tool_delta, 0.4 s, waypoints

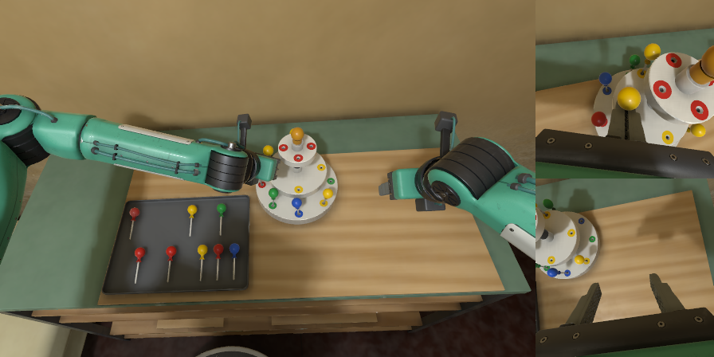R 232 521 308, -1 90 44, 100 0 2, 70. L -38 607 454, 33 72 61, 91 -7 -41, 3. Base. Camera 763, -6 83 55, 100 7 0

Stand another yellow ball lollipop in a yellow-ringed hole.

R500499500500499500500 L493499505500499500497 B500500500
